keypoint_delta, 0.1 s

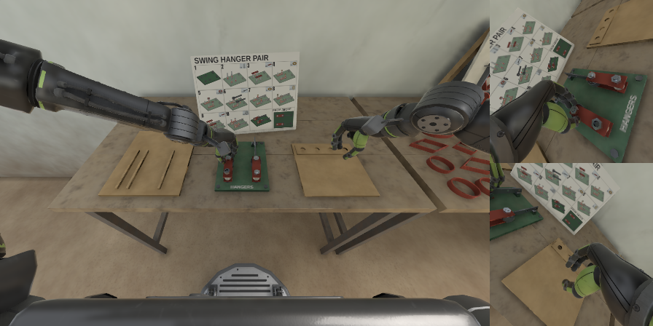R 286 344 336, 1 100 0, -25 1 97, 24, tips 15 27 124, 24 66 125, 6 66 125, -10 40 66, -21 39 59. L -60 412 373, 2 100 3, -59 4 -80, 23, tips 15 -28 125, 24 -65 126, 7 -66 125, -10 -40 66, -21 -39 60. Base. Head 0 50. Camera 463, 0 77 64, 100 0 0

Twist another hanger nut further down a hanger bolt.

R501500500498500504501500495t500500500i500500500m501500500r500500500l500500499 L501500500506500501493500499t501500499m500500500r500500500l500500500 B500500500
